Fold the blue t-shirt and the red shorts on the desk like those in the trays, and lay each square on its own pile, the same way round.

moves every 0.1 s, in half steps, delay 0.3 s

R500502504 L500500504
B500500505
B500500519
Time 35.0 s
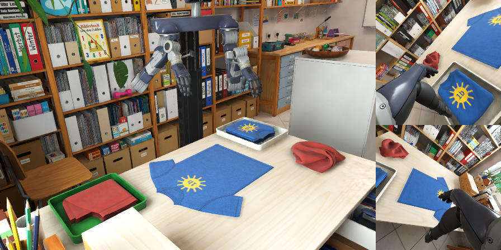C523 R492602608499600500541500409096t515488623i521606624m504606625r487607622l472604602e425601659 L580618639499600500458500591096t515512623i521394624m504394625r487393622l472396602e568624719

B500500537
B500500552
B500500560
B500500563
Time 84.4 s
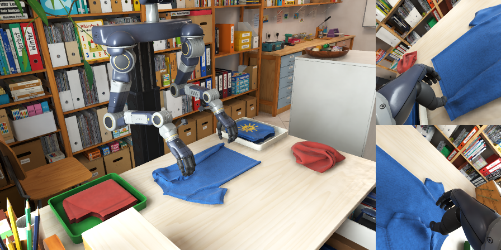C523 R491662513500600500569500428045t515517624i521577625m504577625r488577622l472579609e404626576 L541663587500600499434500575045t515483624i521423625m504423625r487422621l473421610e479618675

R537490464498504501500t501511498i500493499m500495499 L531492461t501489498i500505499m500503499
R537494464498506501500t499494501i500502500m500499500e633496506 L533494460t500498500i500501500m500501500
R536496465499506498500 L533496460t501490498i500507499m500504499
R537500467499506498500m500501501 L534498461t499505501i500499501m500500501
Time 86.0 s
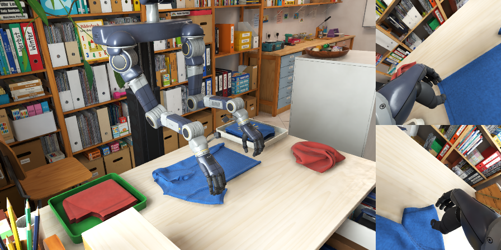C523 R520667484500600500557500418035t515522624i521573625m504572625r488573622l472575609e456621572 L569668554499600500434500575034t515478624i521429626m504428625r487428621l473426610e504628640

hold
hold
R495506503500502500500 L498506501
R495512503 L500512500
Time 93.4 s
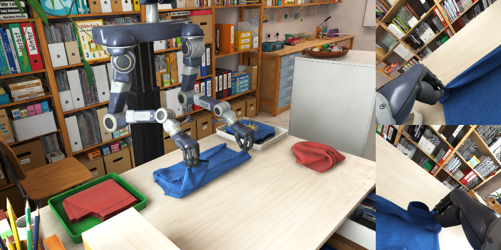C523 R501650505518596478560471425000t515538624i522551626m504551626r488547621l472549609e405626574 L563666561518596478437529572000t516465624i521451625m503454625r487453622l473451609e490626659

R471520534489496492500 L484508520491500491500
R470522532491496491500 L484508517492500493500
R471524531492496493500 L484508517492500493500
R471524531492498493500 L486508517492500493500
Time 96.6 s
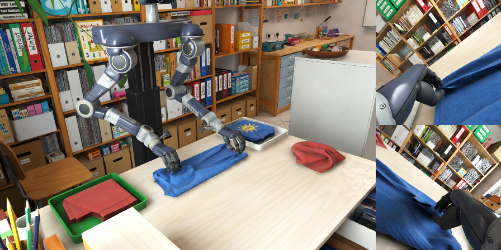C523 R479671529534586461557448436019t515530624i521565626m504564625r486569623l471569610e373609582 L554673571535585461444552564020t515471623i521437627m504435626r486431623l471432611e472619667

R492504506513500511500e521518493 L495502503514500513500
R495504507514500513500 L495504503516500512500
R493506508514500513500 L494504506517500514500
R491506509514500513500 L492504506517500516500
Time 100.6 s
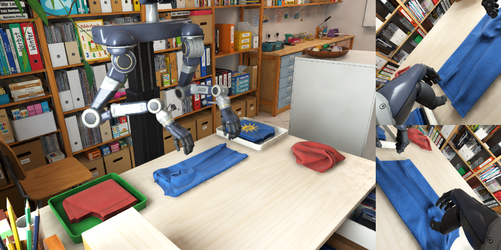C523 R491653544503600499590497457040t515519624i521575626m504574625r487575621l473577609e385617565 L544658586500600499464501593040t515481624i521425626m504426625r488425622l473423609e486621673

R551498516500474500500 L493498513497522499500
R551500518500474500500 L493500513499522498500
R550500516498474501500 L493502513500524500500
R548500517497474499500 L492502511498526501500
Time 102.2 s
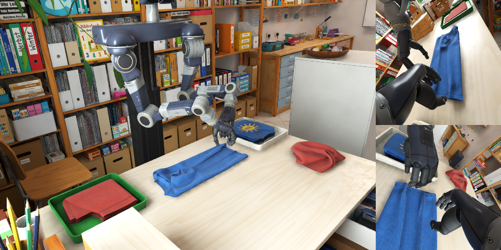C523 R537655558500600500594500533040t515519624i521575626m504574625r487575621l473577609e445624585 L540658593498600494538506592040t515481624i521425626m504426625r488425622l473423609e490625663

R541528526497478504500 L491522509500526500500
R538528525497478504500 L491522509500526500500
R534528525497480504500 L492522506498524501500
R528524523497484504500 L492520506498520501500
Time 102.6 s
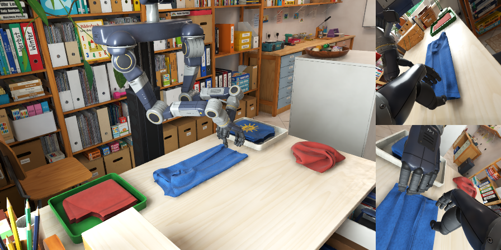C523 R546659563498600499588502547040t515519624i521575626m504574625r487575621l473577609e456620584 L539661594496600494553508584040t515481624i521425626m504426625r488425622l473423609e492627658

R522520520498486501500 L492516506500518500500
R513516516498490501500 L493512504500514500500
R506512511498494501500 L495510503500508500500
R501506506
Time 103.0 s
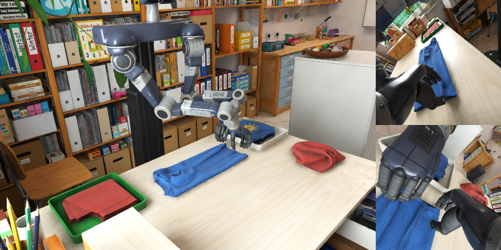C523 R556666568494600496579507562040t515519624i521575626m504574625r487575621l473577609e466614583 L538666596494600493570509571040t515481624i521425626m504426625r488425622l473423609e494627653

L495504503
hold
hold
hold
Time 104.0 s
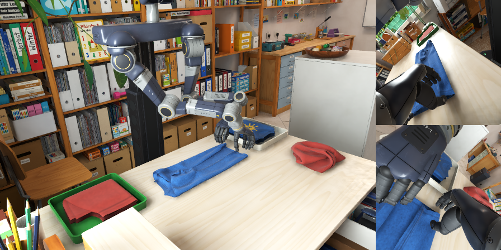C523 R559668570494600495575508566040t515519624i521575626m504574625r487575621l473577609e469612582 L538668596493600494574510566040t515481624i521425626m504426625r488425622l473423609e494628651

R494506501 L496506500
R494510501 L496510500
R494514501502500499500 L494516501
R494516501 L494518501501500497500
R494518501 L493520499
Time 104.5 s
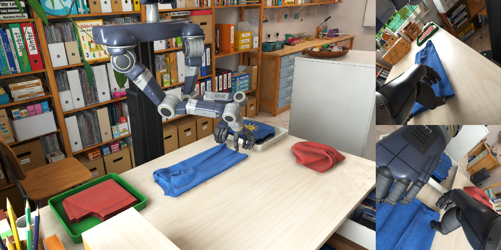C523 R559668570494600495575508566040t515519624i521575626m504574625r487575621l473577609e469612582 L538668596493600494574510566040t515481624i521425626m504426625r488425622l473423609e494628652

R494518501 L495520498
R494518501 L496520500
R494518501 L496520500
R496516500 L494520501
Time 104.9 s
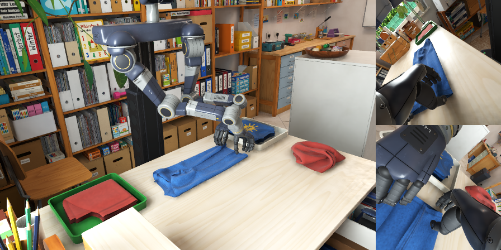C523 R559672570494600496575507566040t515519624i521575626m504574625r487575621l473577609e469612581 L537672596494600494575509566040t515481624i521425626m504426625r488425622l473423609e494628653

R494516501 L494518501
R494514501 L496516500
R493512504 L496514500
R492510502500500500500
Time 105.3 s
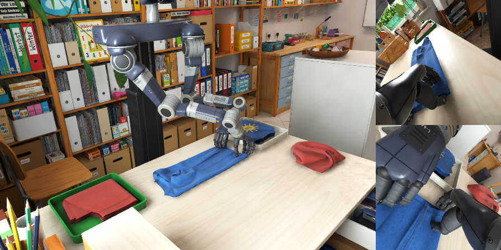C523 R559676570494600496575507566040t515519624i521575626m504574625r487575621l473577609e470612580 L537676596494600494575509566040t515481624i521425626m504426625r488425622l473423609e494628653

hold
hold
Ri501501500 L496510502500500500500m500500501
Lt499499501
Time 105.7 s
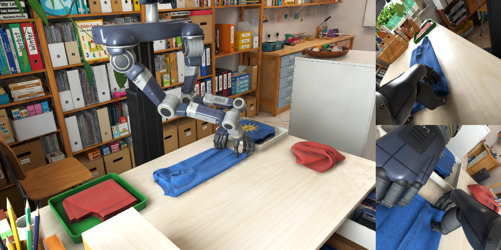C523 R559677570495600496575506566040t515519624i521573625m504574625r487575621l473577609e470612580 L537677596494600494575508566041t515482624i521426626m504425625r488425622l473423609e494627653

hold
Rt500505500i500496500m500495500r500495500l500496500 Lt499495500i500506500m500505500r500505500l500505500
Lt499494500
Rm500495500r500495500l500496500 Li500506500m500506500r500505500l500505500
Rt500504500i500496500m500495500r500495500l500496500 Li500507500m500505500r500505500l500505500
Rt500504500i500495500m500495500r500495500l500496500 Lt499493500i500507500m500505500r500505500l500505500
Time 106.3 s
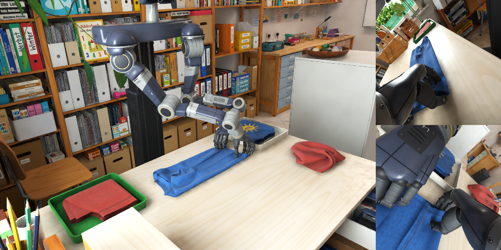C523 R559677570496600496575506566037t515520624i521573625m504572625r487572621l473575609e470612580 L537677595495600495575508566038t515481625i521428626m504428626r488427622l473426609e494627653

Rt500504500m500495500r500495500l500495500 Li500507500m500505500r500505500l500505500
Rt500505500i500495500m500495500r500495500l500495500 Lt499491499i500508499m500505500r500505500l500505500
Rt500505500i500495500m500495500r500495500l500495500 Lt499490499i500508499m500505500r500505500l500505500
Rt500505500i500494500m500495500r500495500l500494500 L496512502t500490499i500507499m500505500r500505500l500505500
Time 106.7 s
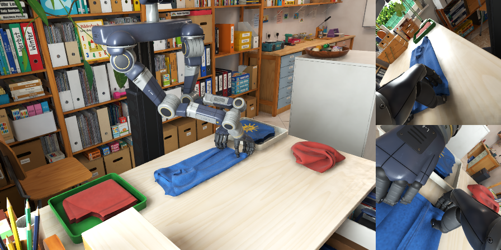C523 R560677570496600496575506566029t515524624i521571625m504565625r487566621l473570609e470612580 L537677596495600495575508566030t516480625i521435626m504434625r488434622l473432609e494627653

Rt500506500i500494500m500495500r500495500l500494500 Li500506499m500505500r500505500l500505500
Rt500506500i500493500m500495500r500495500l500494500 Lt500493499i500506499m500505500r500505500l500505500
Rt500507500i500493500m500495500r500495500l500494500 Lt500494500i500506500m500504501r500505500l500505500
Rt500507499i500493499m500494499r500495500l500494500 Lt500494500m500504501r500505500l500505500
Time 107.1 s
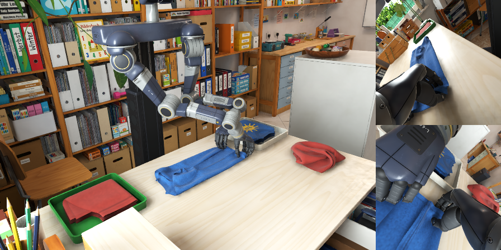C523 R559677570495600496575506566021t515527625i521567626m504559625r487560621l472563610e470612580 L537677595494600494575508566016t515472625i521442626m504440625r488440622l472438609e494628653

Rt500503499i500493499m500494499r500495500l500494500 Lt500494500i499506499m500505500r500505500l500505500
R493510504500500500500i500494500m500494500r501495500l500494500 Lt500493499i499507498m500500499r500505500l500505500
Ri500495500m500495500r501494500l500495500 Lt500492499m500499500r500505500l501505500
Ri500494500m500495500 Lt501491497m500502499r500504500
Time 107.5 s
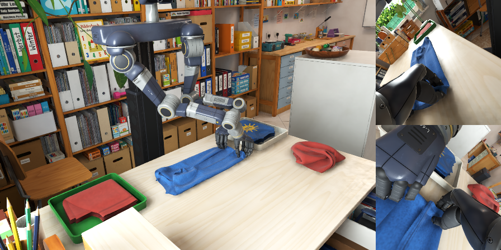C523 R559677570495600496575507566011t515530625i521560626m504554626r487554622l472556610e470612580 L537677595494600494575509566007t515468625i522447626m504444626r488446622l472444609e494628652

R492508502i500494499m500496499 Lt502479492i499512495m500507498
Ri500493499 Lt504469486i498518492m501510496
Rt501514497i499494498m501496498 Lt504466484i498520491m501510496
Rt502526492i498489495m501492496
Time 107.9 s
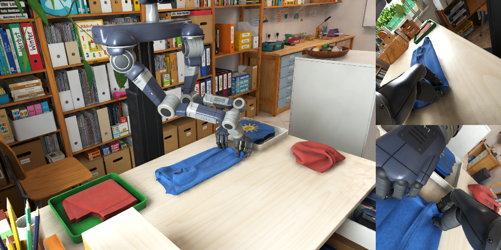C523 R559677570495600495575507566006t515530625i521552626m504549626r488547622l472549610e470612580 L537677595494600494575509566004t515465625i521448626m504445625r488452622l473450609e494628652

Rt504537484i498483492m501490494
Lt504466484m500509496
Li498521491
hold
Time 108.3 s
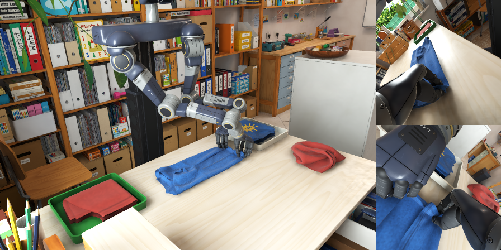C523 R559677570495600495575507566001t515532625i520548625m504548626r488547622l472549610e470612580 L537677595494600494575509566001t515464625i521448626m505447625r488452622l473451609e494628652

Ri499482491
Lm501509496
Rt504535485m501489494
hold
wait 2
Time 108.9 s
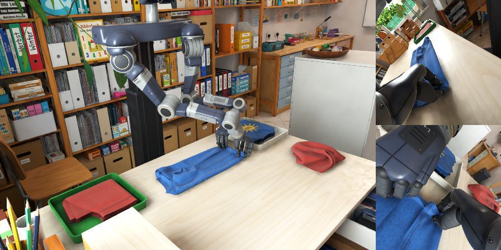C523 R559677570495600495575507566001t515533624i521549625m504548626r488547622l472549610e470612580 L537677595494600494575509566001t515464625i521449626m504447625r488452622l473451609e494628652

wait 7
R492504502e526480486 L495508503
R488500499502500499500 L494502501
R487494498 L490496498m500509496
R484488495502500499500 L486490496
R482480492503500496500 L485484492
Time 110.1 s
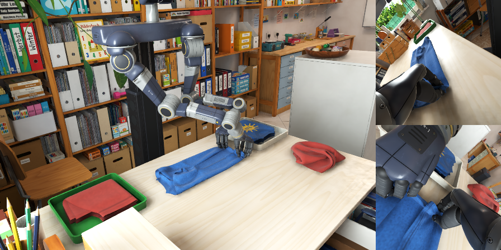C523 R559677570495600495575507566000t516535624i521550626m504549626r488547622l472549610e470612580 L537677595494600494575508566001t515464625i521449626m505447625r488452622l473451609e494628653

R481476490 L482478492m500509496
R483474489503500496500 L481476490
R479474486 L480474488502500499500
R475470484504500498500 L479470486t504465483
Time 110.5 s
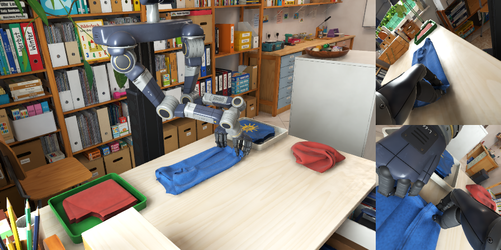C523 R557674568497600497575504566000t516535625i521551626m504549627r488547622l472549610e468613581 L535674593494600494575508566001t515464625i521449626m505448625r488452622l473451609e494628654

R475466484505500497500 L475468484
R473466480504500495500 L473468483
R472466481503502496500 L472466481501500497500
R469466480503502496500 L472466481
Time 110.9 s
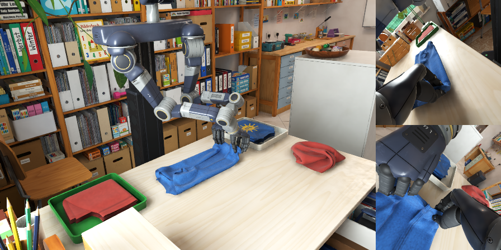C523 R553667565499600499575501567000t516535624i521551626m504549627r488547622l472549610e465615581 L531667590494600495575508566001t515464625i521449626m504448625r488452622l473451609e494627655

R472464481504500495500 L472466481
R471466479 L473468480
R471468479504500498500 L473468478502500499500
R470468478505500497500 L470470478
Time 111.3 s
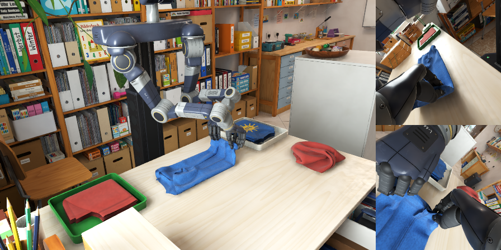C523 R548659560503600502575497566000t516535624i521551626m504549627r488547622l472549610e462618581 L526659586495600496575506566001t515464625i521449626m504448625r488452622l473451609e495627656

R470470478504500495500e525486484 L468470479501498497500
R470472478504500495500 L468472479501498497500
R468474479503500496500 L470474478501500497500
R467474477503500496500 L469476476503500496500
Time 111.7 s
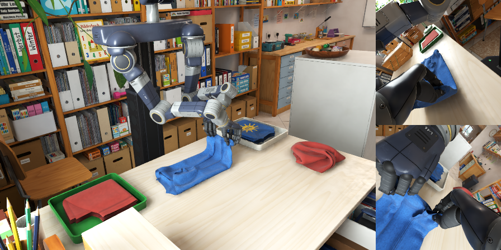C523 R543652556505600504575493566000t516535624i521551626m504549627r488547622l472549610e460619580 L521652581496600496575506566001t515464625i521449626m504448625r488452622l473451609e496628654

R466474475505500497500 L467476477
R465474473505500497500 L466474475504500498500
R465474473504502495500 L463474474503500496500
R463476474504502495500 L463476472503500496500
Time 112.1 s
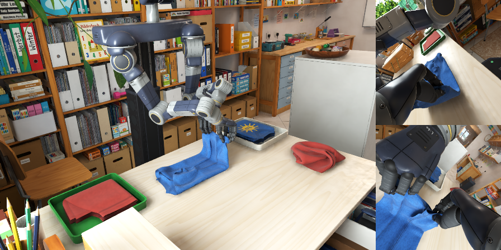C523 R537646550509599507574489566000t516535624i521551626m504549627r488547622l472549610e459619579 L515646576498600497575503566001t515464625i521449626m504448625r488452622l473451609e497628652

R463478474504500495500 L463478472503500496500
R463482474504500495500 L465482473503500496500
R465488473504500495500 L465488473503500496500
R465494473504500495500 L463496472503500496500
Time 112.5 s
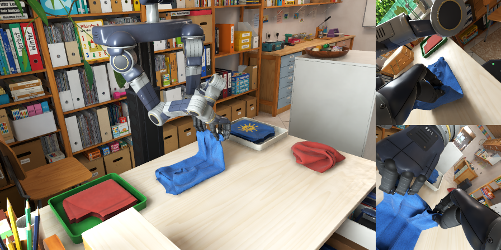C523 R530640544512599510574484565000t516535624i521551626m504549627r488547622l472549610e459619577 L508639570500600500575500566001t515464625i521449626m504448625r488452622l473451609e499628646

R464500476504500495500e524484473 L463500474503500496500
R477502487e526484477 L476502485
hold
hold
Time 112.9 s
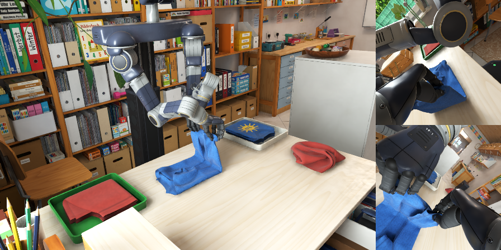C523 R522636537516598513573479565000t516535624i521551626m504549627r488547622l472549610e458620574 L500636563503600502575497566001t515464625i521449626m504448625r488452622l473451609e499628639

R498502505
R497502504
hold
hold
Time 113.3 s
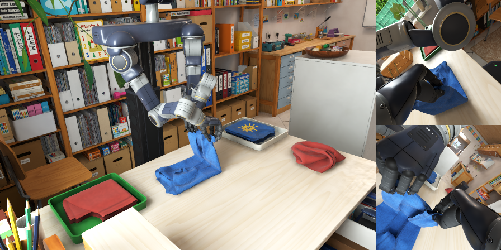C523 R521636536517598514573478565000t516535624i521551626m504549627r488547622l472549610e459619573 L498636561503600502575496566001t515464625i521449626m504448625r488452622l473451609e499628637

L499504503
hold
hold
hold
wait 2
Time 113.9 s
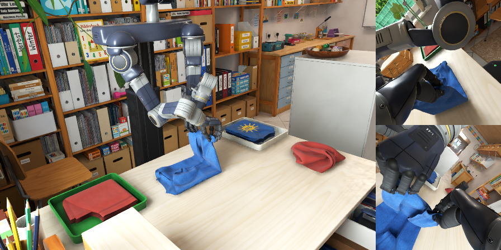C523 R521636536517598514573478565000t516535624i521551626m504549627r488547622l472549610e459619573 L499636561503600502575496566001t515464625i521449626m504448625r488452622l473451609e499628637

hold
R484506491504500498500 L481508490501500497500e492494464
R467512477504500495500 L467512477503500496500
R460518472506500494500 L460516472503500496500
R460520472506500494500 L462520471503498496500
R463522472506500494500 L462524471503498496500
R463524474504500495500 L464524471503500496500
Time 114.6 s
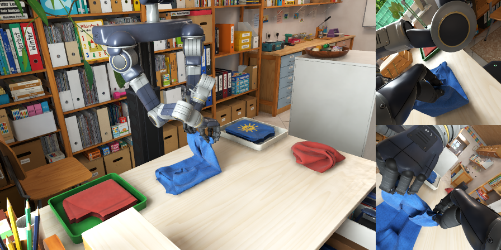C523 R518637533518597516573476565000t516535624i521551626m504549627r488547622l472549610e458620572 L495637559504600503575495566001t515464625i521449626m504448625r488452622l473451609e498628636

R466524475504500495500 L466526475503500496500
R467526477504502495500 L466526475503500496500
R468526479503502494500e503492460 L467526477503500496500
R468528479503500494500e499494455 L467528477503500496500
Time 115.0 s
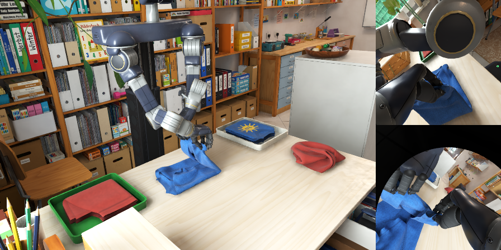C523 R510642526522596520571471564000t516535624i521551626m504550627r488547622l472549610e456621568 L488642552506600506575491566001t515464625i521449626m504448625r488452622l473451609e497627632

R471530479504500495500e502492453 L470530478
R472532481504500495500 L471532479501500497500
R472534481504500495500 L473534480503500496500
R472534481504500495500 L473536480503500496500
